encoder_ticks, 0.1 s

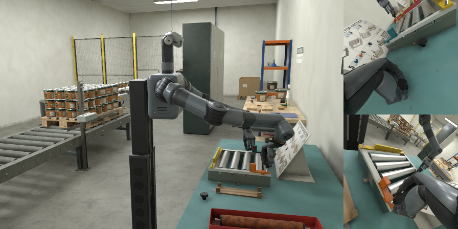R joints 59 39 -59 60 109 -79 -89, 605 -155 134, 0 0 -100, -37 93 0, 30, tips 16 22 123, 26 69 125, 6 69 125, -14 43 57. L joints 31 54 -36 54 106 -63 -85, 559 421 31, 0 0 -100, -41 91 0, 29, tips 17 -23 123, 25 -67 124, 6 -69 124, -13 -40 66. Torso joints 810. Base. Camera 354 -1618 666, -17 97 -19, 99 17 -1
2718,2493,1382,2734,3283,1148,1039,30,16,22,123,26,69,125,6,69,125,-14,43,57,2403,2661,1634,2665,3258,1328,1086,29,17,-23,123,25,-67,124,6,-69,124,-13,-40,66,810,0,0,2048

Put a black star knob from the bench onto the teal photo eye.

2718,2494,1382,2735,3283,1148,1040,15,18,35,121,25,62,123,6,63,123,-13,43,57,2402,2662,1634,2668,3258,1328,1087,10,20,-56,111,25,-52,120,6,-53,118,-13,-40,64,810,0,0,2048
